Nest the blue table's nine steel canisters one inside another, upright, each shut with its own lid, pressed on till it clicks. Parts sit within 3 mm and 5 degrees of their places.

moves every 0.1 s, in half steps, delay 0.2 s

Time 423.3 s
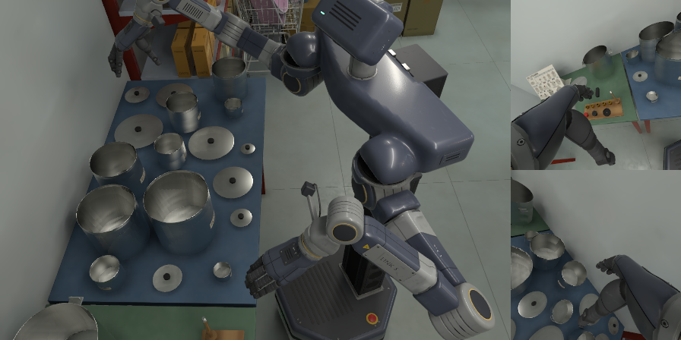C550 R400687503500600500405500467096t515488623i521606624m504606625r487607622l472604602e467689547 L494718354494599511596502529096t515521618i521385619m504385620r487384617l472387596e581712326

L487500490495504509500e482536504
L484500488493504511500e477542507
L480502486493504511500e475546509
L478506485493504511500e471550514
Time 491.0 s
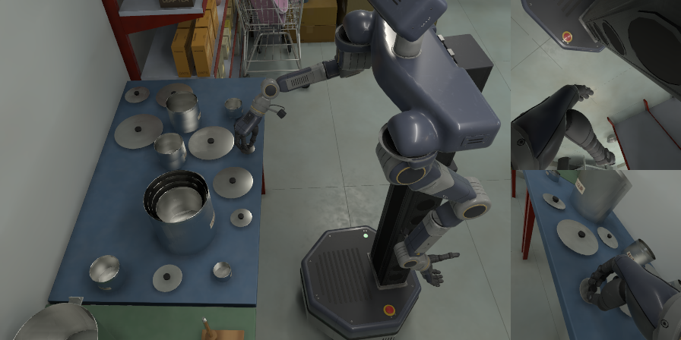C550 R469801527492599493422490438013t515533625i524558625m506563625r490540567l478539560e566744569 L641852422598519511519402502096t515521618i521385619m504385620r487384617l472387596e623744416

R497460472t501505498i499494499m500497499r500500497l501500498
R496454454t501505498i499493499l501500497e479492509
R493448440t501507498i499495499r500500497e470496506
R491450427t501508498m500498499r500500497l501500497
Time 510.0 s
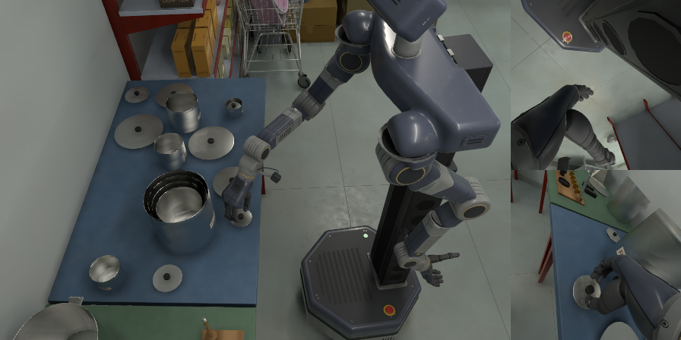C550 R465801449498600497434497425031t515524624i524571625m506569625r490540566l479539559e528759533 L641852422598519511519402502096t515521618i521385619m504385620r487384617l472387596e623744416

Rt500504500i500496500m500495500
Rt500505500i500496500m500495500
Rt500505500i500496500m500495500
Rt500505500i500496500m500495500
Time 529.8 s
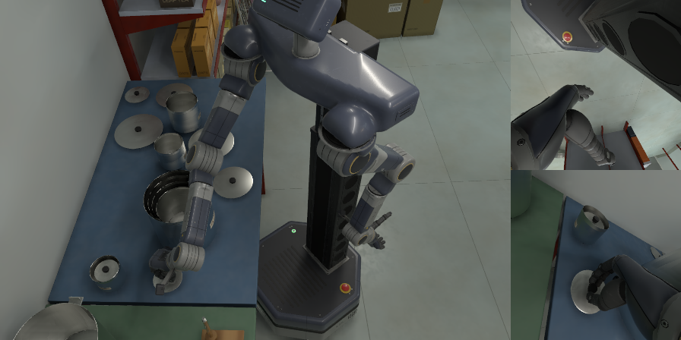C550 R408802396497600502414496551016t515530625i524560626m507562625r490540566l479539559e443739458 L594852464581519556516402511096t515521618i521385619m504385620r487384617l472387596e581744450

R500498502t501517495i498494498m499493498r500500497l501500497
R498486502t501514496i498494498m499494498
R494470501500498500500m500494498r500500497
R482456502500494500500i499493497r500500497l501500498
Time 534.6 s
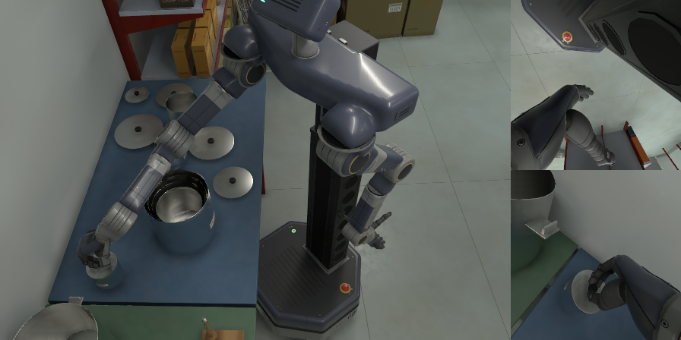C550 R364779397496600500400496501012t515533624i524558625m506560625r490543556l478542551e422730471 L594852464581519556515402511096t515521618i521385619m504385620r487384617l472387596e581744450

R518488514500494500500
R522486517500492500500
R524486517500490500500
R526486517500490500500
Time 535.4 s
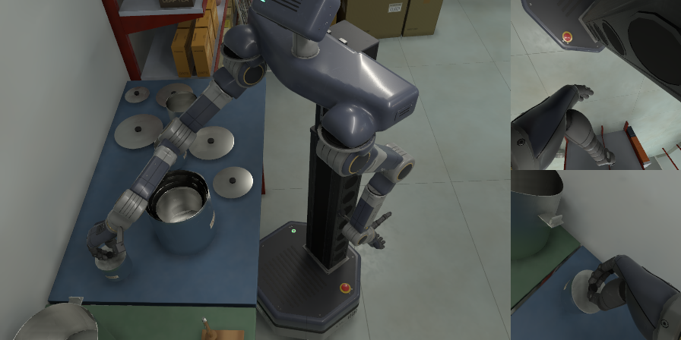C550 R373775403496600499401496490012t515533624i524558625m506560625r490543556l478542551e422737482 L594852464581519556515402511096t515521618i521385619m504385620r487384617l472387596e581744450

R507494507
hold
hold
hold
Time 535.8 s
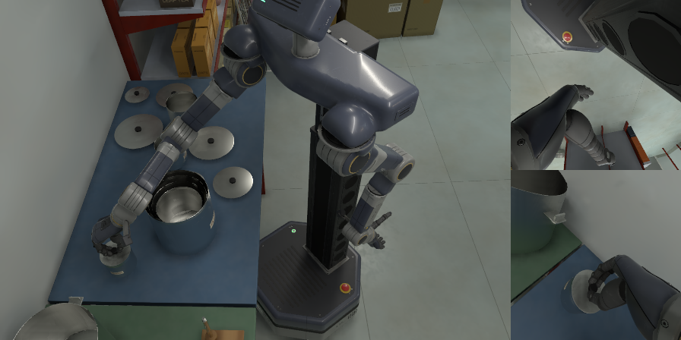C550 R374774404497600499401497487012t515533624i524558625m506560625r490543556l478542551e422738484 L594852464581519556515402511096t515521618i521385619m504385620r487384617l472387596e581744450

hold
B498496494
B493487481
B487475466
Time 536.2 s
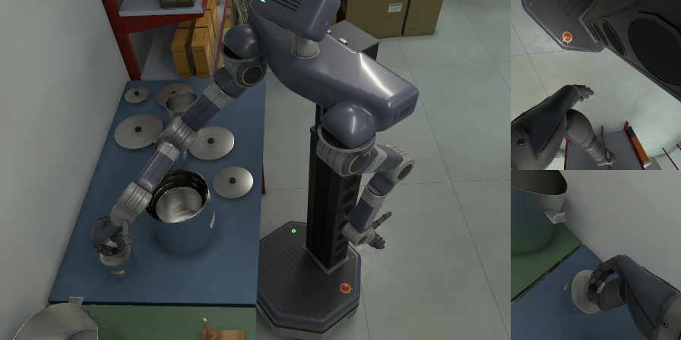C550 R374774405497600499401497488012t515533624i524558625m506560625r490543556l478542551e422738485 L594852464581519556516402510096t515521618i521385619m504385620r487384617l472387596e581744451

B481465452
B476458442
R501496508500500500500 B474454436
B474453434
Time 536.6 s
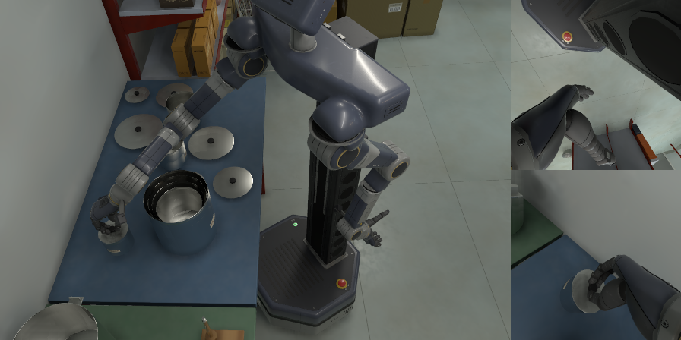C550 R366774436497600500400497499012t515533624i524558625m506560625r490543556l478542551e423738516 L591852469587519546517402509096t515521618i521385619m504385620r487384617l472387596e576744459

B475456437
R503498496 B478462445
B482469456
B488479470
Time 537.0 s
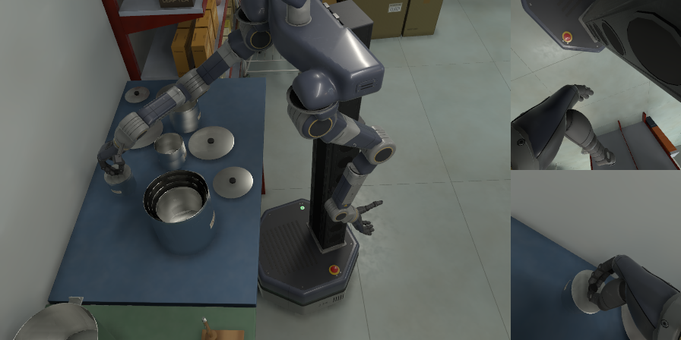C550 R360774498497600500402497521012t515533624i524558625m506560625r490543556l478542551e432738556 L588852481595519526518402505096t515521618i521385619m504385620r487384617l472387596e571744472

B495490486
hold
hold
hold
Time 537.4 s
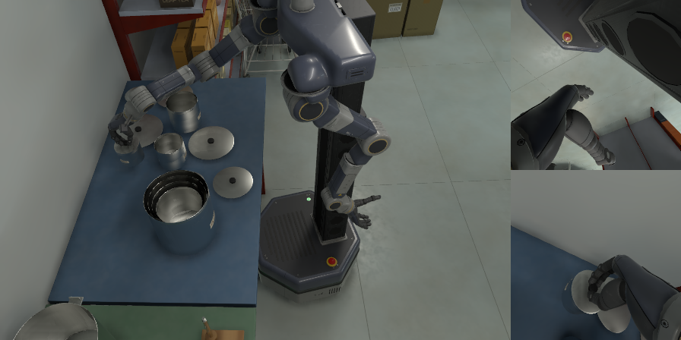C550 R362774513497600501404497526012t515533624i524558625m506560625r490543556l478542551e436738567 L588852483596519521519402504096t515521618i521385619m504385620r487384617l472387596e570744476

hold
hold
hold
hold
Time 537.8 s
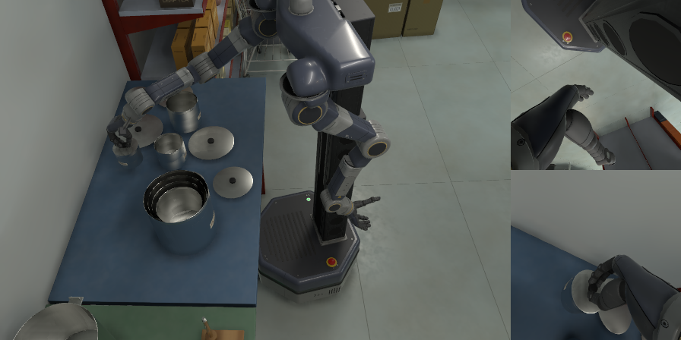C550 R361774512497600501404497526012t515533624i524558625m506560625r490543556l478542551e436738567 L587852483596519521518402504096t515521618i521385619m504385620r487384617l472387596e570744475

hold
Rt502516495i497491497
hold
hold
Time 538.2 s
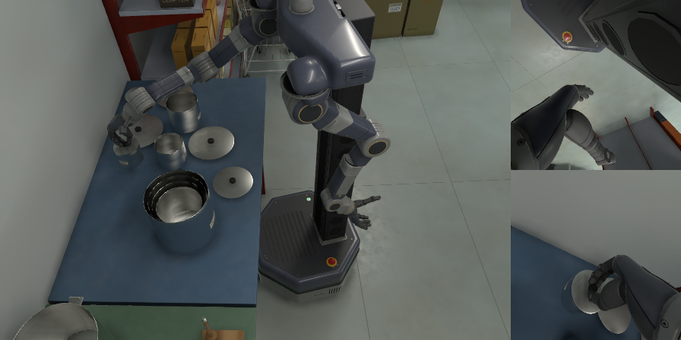C550 R361774512497600501404497526012t515533624i524558625m506560625r490543556l478542551e436738567 L587852483596519521518402504096t515521618i521385619m504385620r487384617l472387596e570744476

hold
hold
R504488501
R506476501500498500500
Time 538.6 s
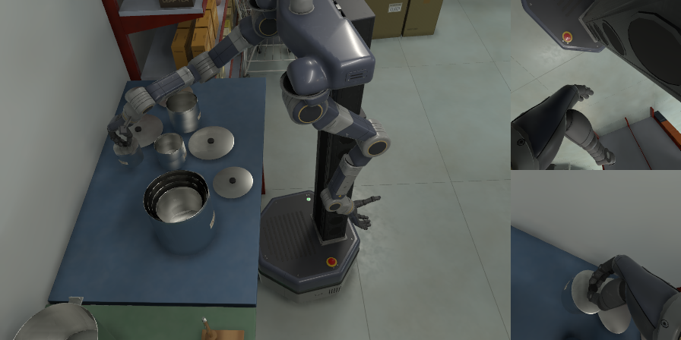C550 R361774513497600501404497526012t515532624i523559625m506560625r490543556l478542551e436738567 L587852483596519521518402504096t515521618i521385619m504385620r487384617l472387596e570744476

R512464503500496500500
R519456504500494500500
R527450505500492500500
R535448508500490500500
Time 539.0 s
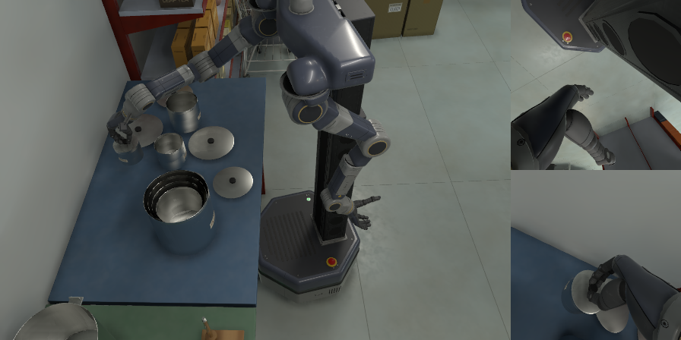C550 R363769513497600501403497524012t515532624i523559625m506560625r490543556l478542551e435737569 L587852483596519521518402504096t515521618i521385619m504385620r487384617l472387596e570744476

R548450510500484500500
R558456513500480500500e508508531
R568468514500478500500e517514536
R574482515500476498500e524522535
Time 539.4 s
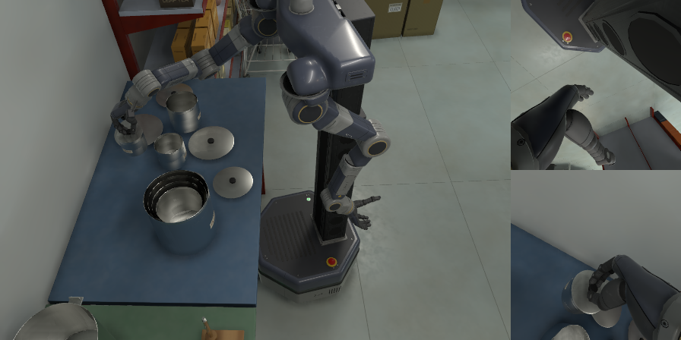C550 R372758514496600500401496514012t515532624i523559625m506560625r490543556l478542551e437739574 L587852483596519521518402504096t515521618i521385619m504385620r487384617l472387596e570744476

R572496513500476498500t501517494e530528533
R568506512502478500500e534530528
R558510511502482500500e535526524
R547510508500486498500e531522520
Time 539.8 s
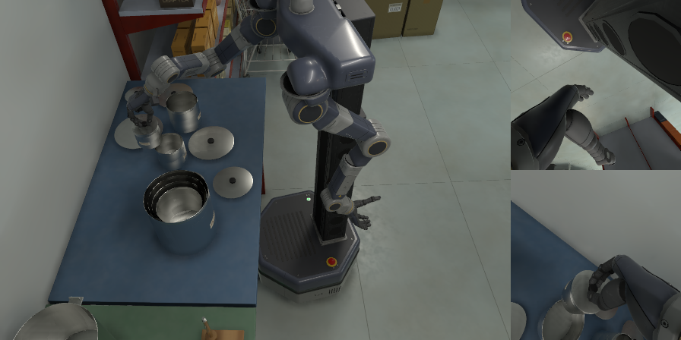C550 R389755517496600500400496494012t515532624i523559625m506560625r490543556l478542551e444745582 L587852483596519521518402504096t515521618i521385619m504385620r487384617l472387596e570744476

R537510506500488498500
R527508505500492500500
R514502502500496500500
hold
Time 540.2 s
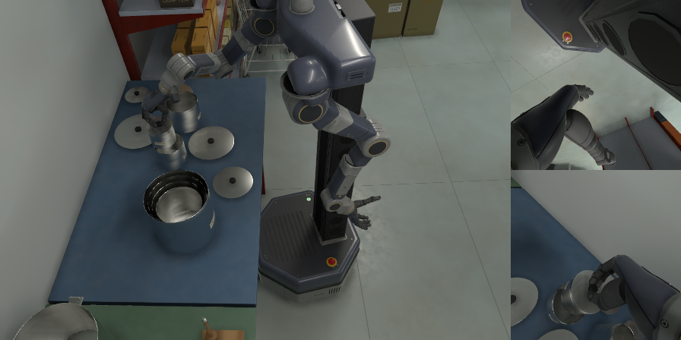C550 R397757519496600499401496485012t515532624i523559625m506560625r490543556l478542551e450749585 L587852483596519521518402504096t515521618i521385619m504385620r487384617l472387596e570744476

hold
hold
Rt500516495
hold
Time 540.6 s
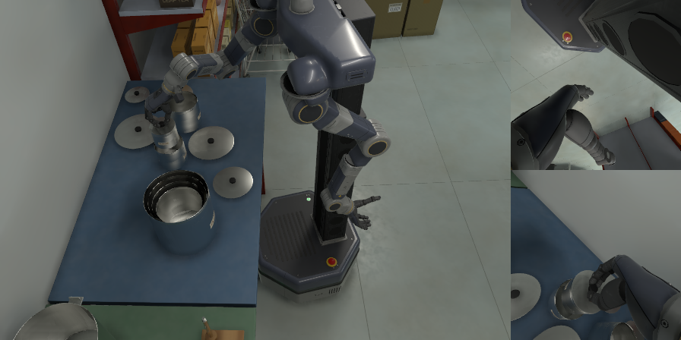C550 R398758519497600499401497484012t515532624i523559625m506560625r490543556l478542551e450749585 L587852483596519521518402504096t515521618i521385619m504385620r487384617l472387596e570744476

hold
R504502501
R506506503498500500500
R506512501
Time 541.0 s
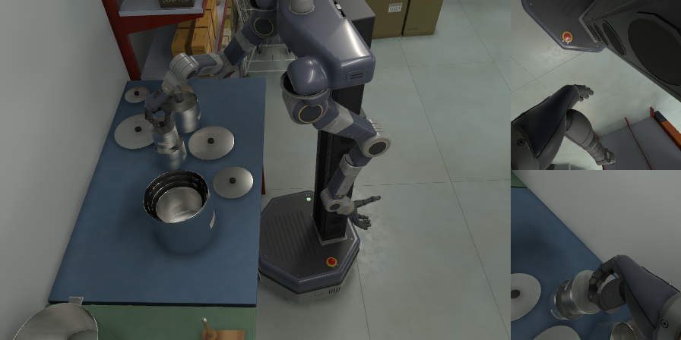C550 R398758519497600499401497484012t514532624i523558625m506560625r490543556l478542551e450750585 L587852483596519521518402504096t515521618i521385619m504385620r487384617l472387596e570744476

R504520500
R502528502
R500534500
R500542500
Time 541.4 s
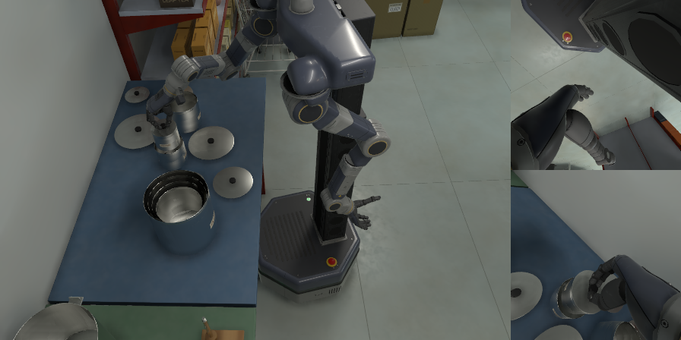C550 R398763519497600499401497484012t514532624i523558625m506560625r490543556l478542551e454752586 L587852483596519521518402504096t515521618i521385619m504385620r487384617l472387596e570744476

R502548502e531518506
R502552502e533518506
R502554500e534518502
R502546500e530514500
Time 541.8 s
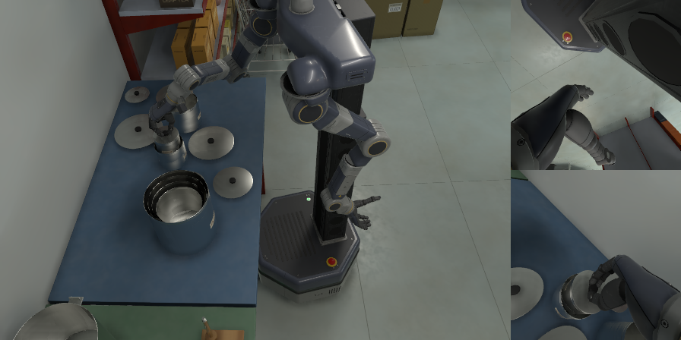C550 R398772519497600499401497484012t514532624i523558625m506560625r490543556l478542551e461756586 L587852483596519521518402504096t515521618i521385619m504385620r487384617l472387596e570744476

R502534500e522510501
R502524500
R500516500
R500508500
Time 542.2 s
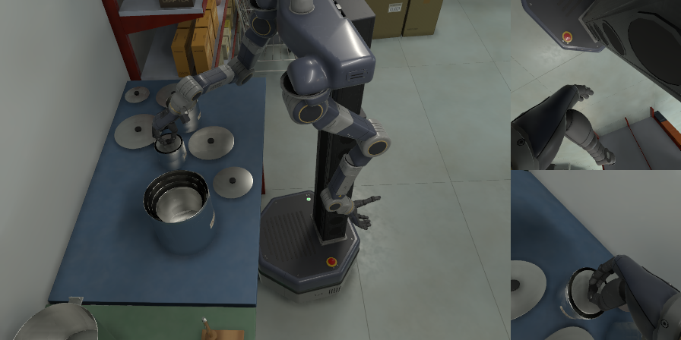C550 R398783519497600499401496484012t514532624i523558625m506560625r490543556l478542551e467759586 L587852483596519521518402504096t515521618i521385619m504385620r487384617l472387596e570744476

R502504502
R502502502t502517495
hold
hold
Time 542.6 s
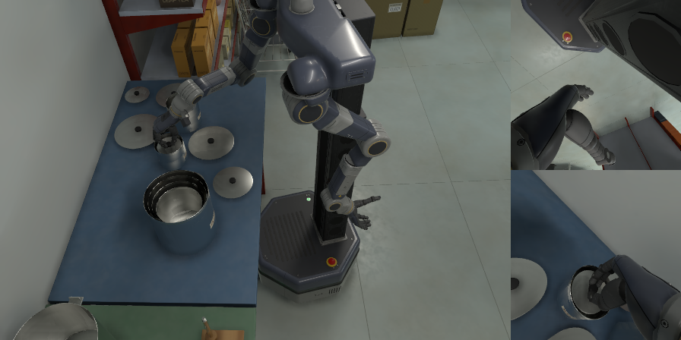C550 R398784519497600499401497484012t514532624i523558625m506560625r490543556l478542551e468759586 L587852483596519521518402504096t515521618i521385619m504385620r487384617l472387596e570744476

R500500500t501509497i499496498m500496498
R500502500t500500499i500499500m500499500
Rt500498500i500502500m500502500
R502500500t500498500i500503500m500503500
Rt500497500i500504500m500504500
R502496500t500492500i500510500m500508500r500499502l500499501
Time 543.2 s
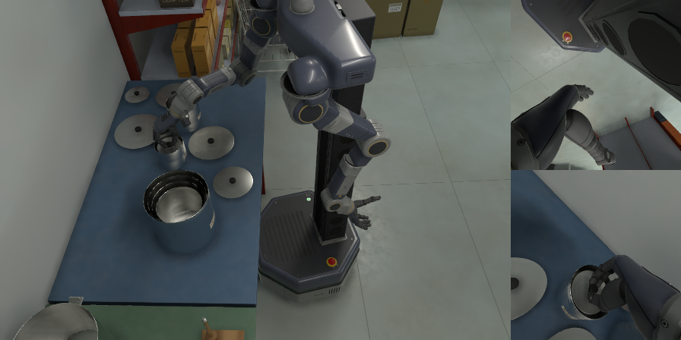C550 R398785519497600499401496484015t514530624i523559625m506561625r490543556l478542551e468759586 L587852483596519521518402504096t515521618i521385619m504385620r487384617l472387596e570744476

R500478502t501484500i500515500m500514500r500497503l501497503
R499458504t501488500m500511500r500498506l501498505
R491452521500504500500t501494500i501508500r500499504
R479458541500506500500r500500503l500500502
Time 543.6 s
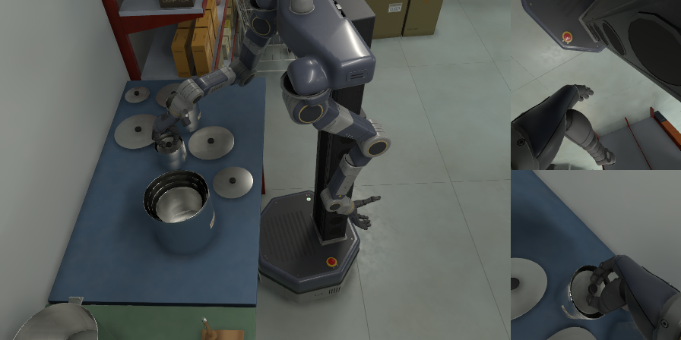C550 R398781519497600499401496485037t514520624i523572625m506573625r490541558l478539553e465758586 L587852483596519521518402504096t515521618i521385619m504385620r487384617l472387596e570744476

R466478565500510500500r500500502l500500502e499492524
R458502582500512500500r500500502e512496529
R454512586500514500500r500500502e519500526
R454516586500514500500r500500502l500500502e517498522
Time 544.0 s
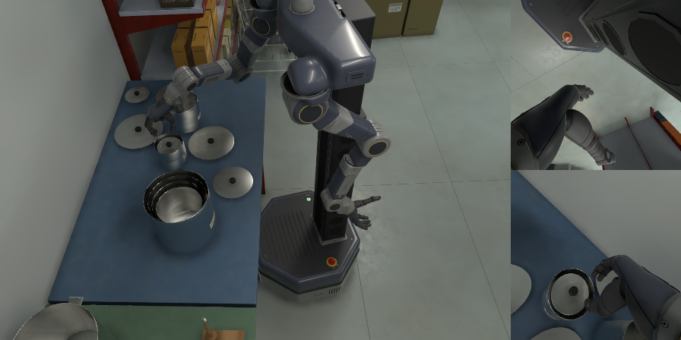C550 R391775533496600499400496492045t515517624i524577625m506576625r490540563l478539557e465757591 L587852483596519521518402504096t515521618i521385619m504385620r487384617l472387596e570744476

R454516586500514500500r500500502
R454516586500512500500r500500502
R454516586502512500500l501500501
R454514586502514502500e499488522
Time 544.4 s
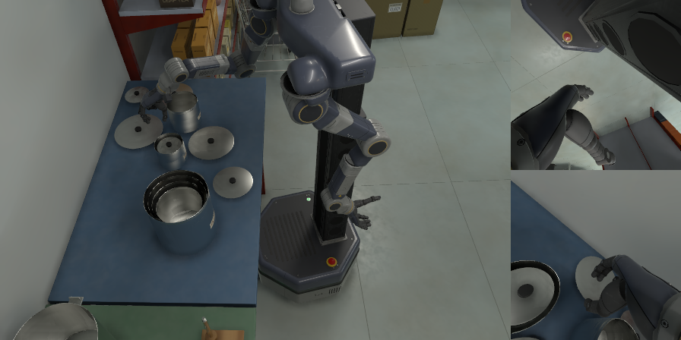C550 R382778550497600499400497501045t515517624i524577625m506576625r490540565l478539559e468756596 L587852483596519521518402504096t515521618i521385619m504385620r487384617l472387596e570744476

R454514586500514502500
R454516586500514500500
R454516584500514500500
R454514584502514502500
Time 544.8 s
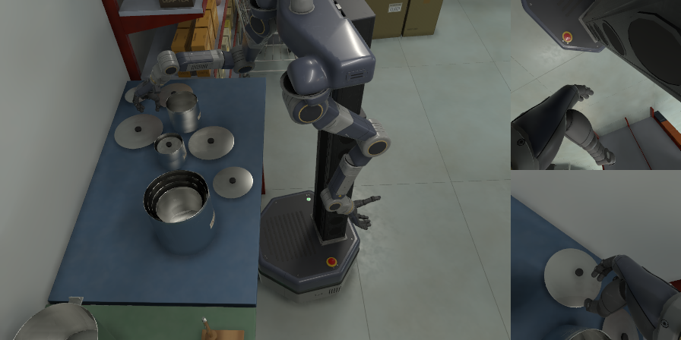C550 R370783572497600500401497513045t515517624i524577625m506576625r490540566l479539559e467753600 L587852483596519521518402504096t515521618i521385619m504385620r487384617l472387596e570744476

R456514584500514502500e480478521
R456514584500512502500 L502500500
R454514586502512502500
R454514584500514500500
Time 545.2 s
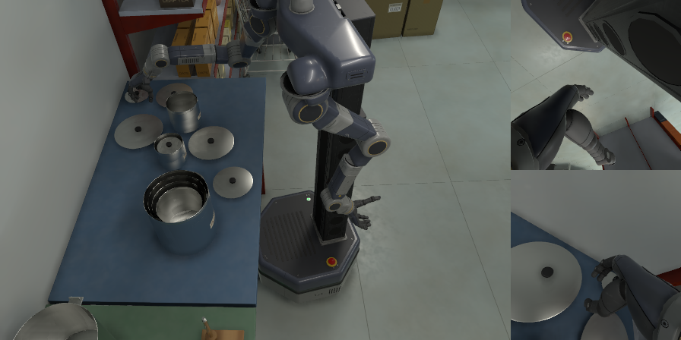C550 R361786589497600500402497522045t515517624i524577625m506576625r490540566l479539559e463748604 L587852483596519521518402504096t515521618i521385619m504385620r487384617l472387596e570744476

R454514584500514500500
R458514582502514502500
R466510567502510502500
R475506545500506502500
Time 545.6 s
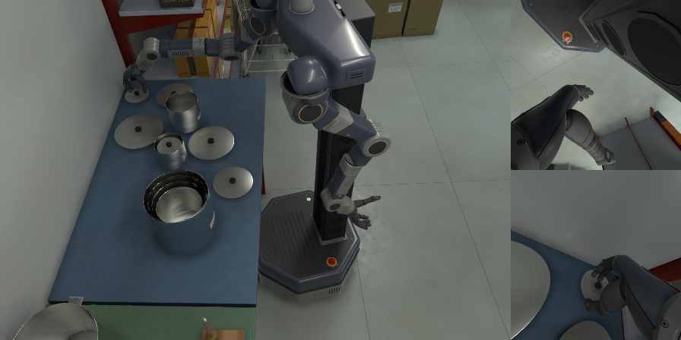C550 R351790609498600500405498531045t515517624i524577625m506576625r490540566l479539559e454742606 L587852483596519521518402504096t515521618i521385619m504385620r487384617l472387596e570744476

R489502522500504502500
hold
hold
hold
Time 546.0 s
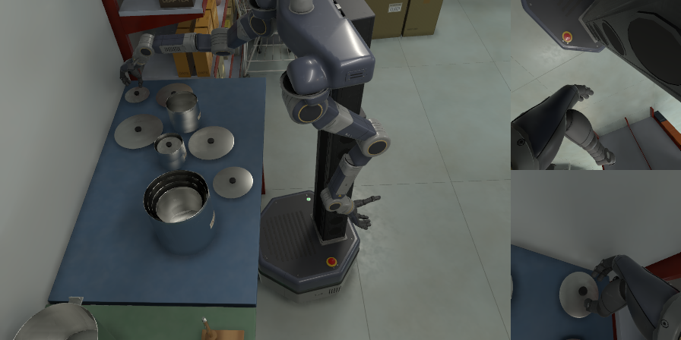C550 R346792618497600501407497536045t515517624i524577625m506576625r490540566l479539559e451738606 L587852483596519521518402504096t515521618i521385619m504385620r487384617l472387596e570744476

hold
hold
R500520498t500505500i500495500m500496500e496498500
R500542496
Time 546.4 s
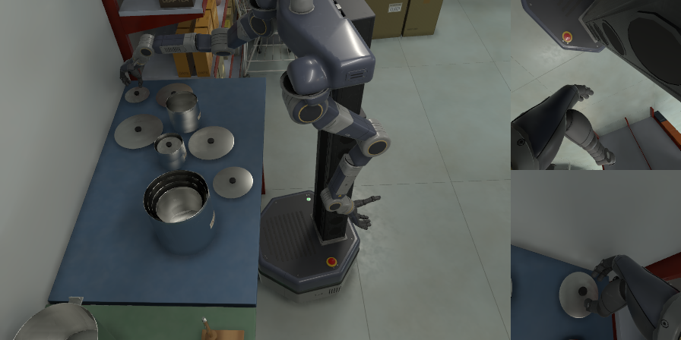C550 R346791618497600501407497536045t515517624i524577625m506576625r490540566l479539559e451739606 L587852483596519521518402504096t515521618i521385619m504385620r487384617l472387596e570744476

R500542498t500505500m500496500
R500534498t500504500i500495500m500496500
R502524498t500504500m500496500
R502514498t500504500i500495500m500496500
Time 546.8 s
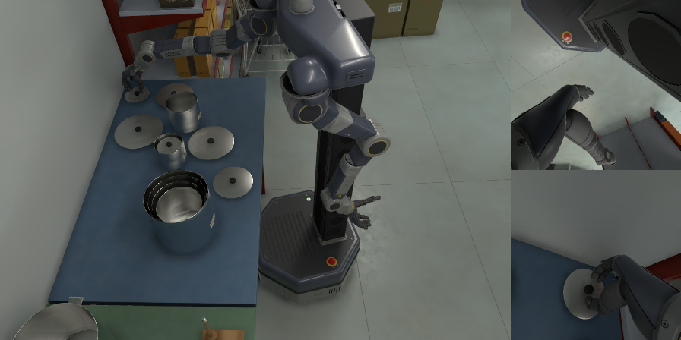C550 R346801618497600501407497536034t515522624i524571625m506571625r490540566l479539559e449739604 L587852483596519521518402504096t515521618i521385619m504385620r487384617l472387596e570744476

Rt500504500i500495500m500496500
Rt500504500i500495500m500496500
R502500500t500504500i500495500m500496500
Rt500504500i500495500m500496500
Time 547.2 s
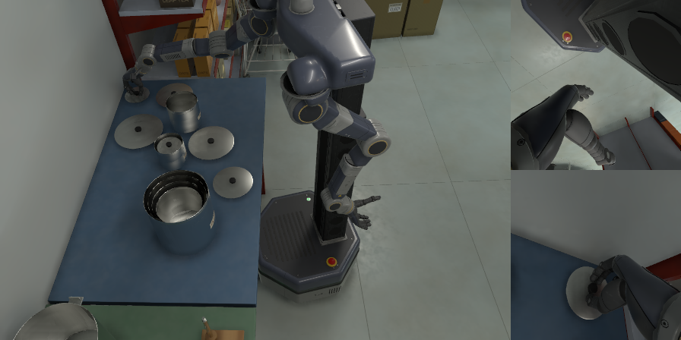C550 R346803617497600501407497536023t515527624i524564625m506566625r490540566l479539559e449739603 L587852483596519521518402504096t515521618i521385619m504385620r487384617l472387596e570744476

Rt500505500i500495500m500496500
Rt500505500i500495500m500496500
Rt500505500i499500500m500496501
Rt500502499i499498499m501500500
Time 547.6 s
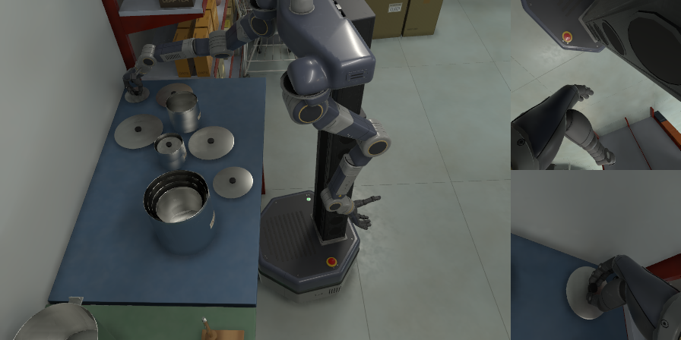C550 R345803617497600501407497536016t515530625i524560626m506561625r490540566l479539559e449739603 L587852483596519521518402504096t515521618i521385619m504385620r487384617l472387596e570744476

R504498500t500510497i499494498m500497498r500500499l500500499
R504488498t501518494i499489497m500493496r500500497l500500498
R505472493t502524492i498487496m499490496l500500497
R512460480500494500500m499490496r500500497
R518454468500490500500m499489496r500500497l501501497
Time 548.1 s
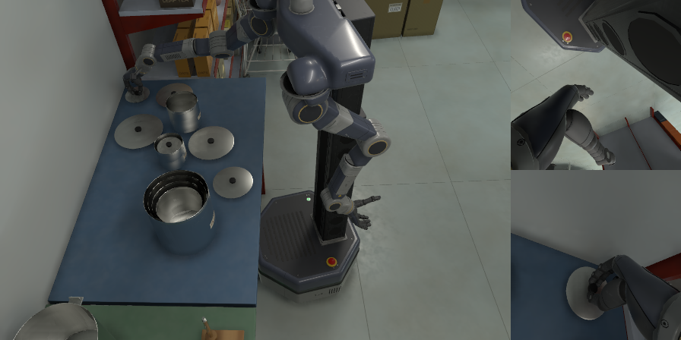C550 R346800617497600501407497536013t514532624i524559626m506561625r491540564l479539557e450740604 L587852483596519521518402504096t515521618i521385619m504385620r487384617l472387596e570744476

R527450454500486500500t504522492i497488495
R533448442500482500500r499500497l501501498e532514514
R540452429500478500500r499500497l500500498
R545458420500476500500
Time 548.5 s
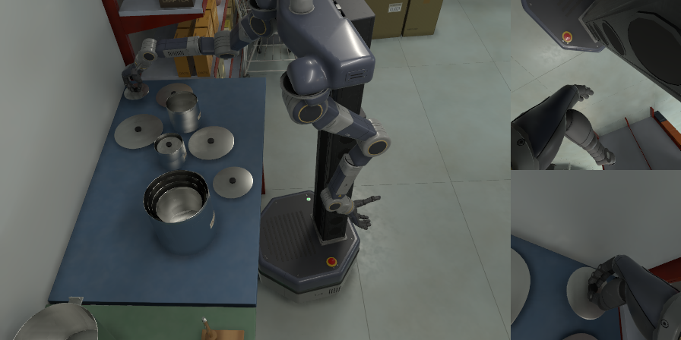C550 R351790607496600501403496526012t515532624i524559625m505560625r490540561l479540555e456743606 L587852483596519521518402504096t515521618i521385619m504385620r487384617l472387596e570744476

R548462416500474500500r500501497l500500498
R548464416500474498500
R546464416500474498500e514508500
R546464414500472498500r500501499l500501499e510504501
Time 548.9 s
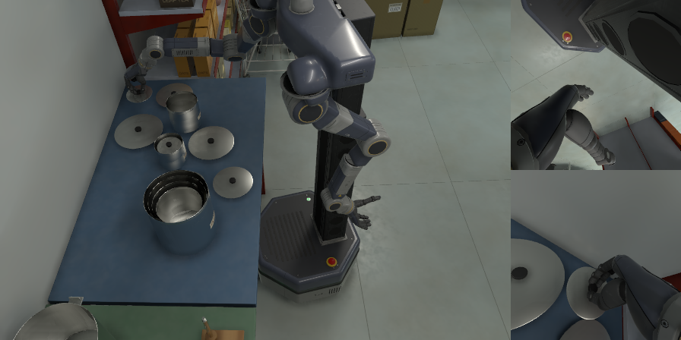C550 R361781589496600501400496507012t515532624i524559625m505560625r490541557l479540552e463748606 L587852483596519521518402504096t515521618i521385619m504385620r487384617l472387596e570744476

R548464414500472498500e508506497
R548466416498474498500e503506496
R548472414498474498500r500501499l500501499e501504494
R548478414500472500500e499504492
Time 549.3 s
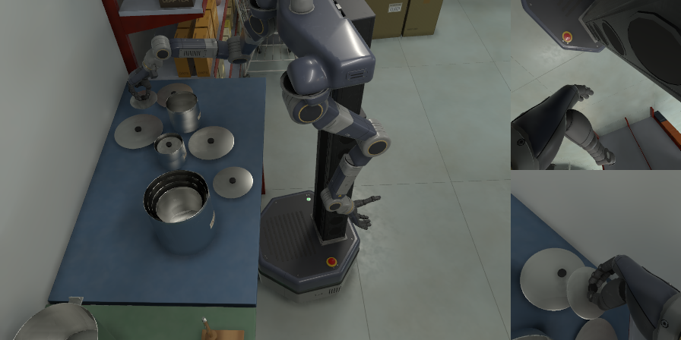C550 R369774573496600500401496489012t515532624i524559625m505560625r490541557l478541551e465749605 L587852483596519521518402504096t515521618i521385619m504385620r487384617l472387596e570744476

R548486414500472500500e497506490
R548494412500474498500e496508486
R548502412500474500500e496508482
R550508413500472500500e498508482
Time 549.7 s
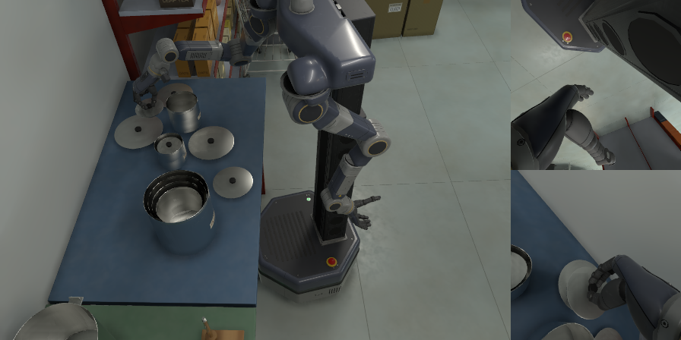C550 R381770551497600499406497466012t515532624i524559625m505560625r490542556l478542550e464751603 L587852483596519521518402504096t515521618i521385619m504385620r487384617l472387596e570744476

R550510413500472500500e496508480
R548512414498474500500e492506481
R541512424498478498500e492506483
R535508439500480498500
